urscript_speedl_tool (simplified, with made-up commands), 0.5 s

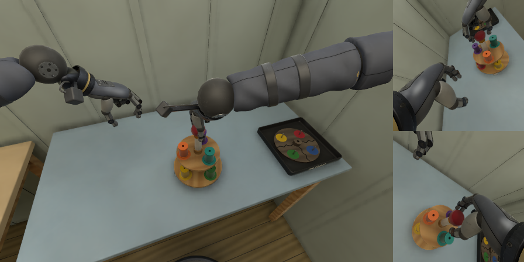R 6 399 366, 1 100 0, -18 0 98, 51, tips 15 14 125, 24 79 125, 7 80 126, -10 41 66, -21 39 59. L -214 368 386, 0 100 0, -79 0 -61, 54, tips 15 -12 124, 24 -81 126, 6 -81 126, -10 -40 66, -22 -39 60. Base. Head 0 48. Camera 630, 0 74 67, 100 0 0

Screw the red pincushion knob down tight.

right: speedl(in_tool([0.001, 0.000, 0.000, -0.02, 0.00, -1.47]), a=5)
right: rq_move(119)
right: set_thumb([0.000, 0.000, 0.000])
right: set_index([0.000, 0.000, 0.000])
right: set_middle([0.000, 0.000, 0.000])
right: set_ring([0.000, 0.000, 0.000])
right: set_little([0.000, 0.000, 0.000])
left: speedl(in_tool([0.000, 0.000, 0.000, 0.00, 0.00, 0.00]), a=5)
left: rq_move(112)
left: set_thumb([0.000, 0.000, 0.000])
left: set_index([0.000, 0.000, 0.000])
left: set_middle([0.000, 0.000, 0.000])
left: set_ring([0.000, 0.000, 0.000])
left: set_little([0.000, 0.000, 0.000])
set_base([0.000, 0.000, 0.000])
set_head([0.00, 0.00])
